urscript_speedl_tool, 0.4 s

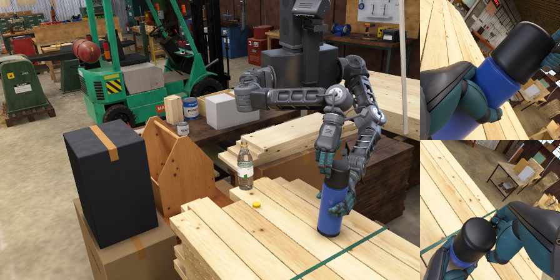R 328 577 1017, 0 100 1, -56 0 -83, 35, tips 4 23 122, 23 79 125, 6 68 122, -11 43 56. L 321 694 1011, -92 21 -33, -34 -3 94, 52, tips 20 -20 123, 19 -96 125, 5 -79 125, -12 -85 122. Base. Camera 2090, -3 40 91, 100 8 0

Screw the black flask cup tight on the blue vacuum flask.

speedl(in_tool([0.000, -0.002, 0.001, 0.01, 0.00, 0.70]), a=5) # right
rq_move(255) # right
set_thumb([-0.002, 0.007, -0.003]) # right
set_index([-0.001, -0.002, 0.000]) # right
set_middle([0.000, -0.006, 0.001]) # right
set_ring([0.000, 0.000, 0.000]) # right
speedl(in_tool([0.000, 0.000, 0.000, 0.00, 0.00, 0.00]), a=5) # left
rq_move(156) # left
set_thumb([0.000, 0.000, 0.000]) # left
set_index([0.000, 0.000, 0.000]) # left
set_middle([0.000, 0.000, 0.000]) # left
set_ring([0.000, 0.000, 0.000]) # left
set_base([0.000, 0.000, 0.000])
